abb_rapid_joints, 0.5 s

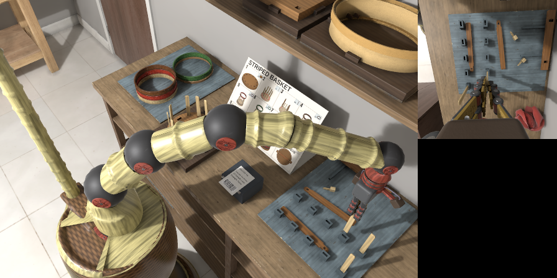R joints 48 41 12 57 0 69 -132, 541 -568 198, 0 -1 -100, 99 -11 0, 4. Torso joints 205. Base. Camera -149 -652 1223, 44 47 -77, 70 -71 -3
MoveAbsJ [48.0,41.2,12.1,56.9,-0.2,69.1,-131.5], vmax, fine, tool0;
g_MoveTo 4.0;
Set_torso [205.1];
Set_base [0.0,0.0,0.0];

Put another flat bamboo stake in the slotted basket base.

MoveAbsJ [41.0,26.7,16.9,71.5,0.2,64.2,-118.8], vmax, fine, tool0;
g_MoveTo 0.0;
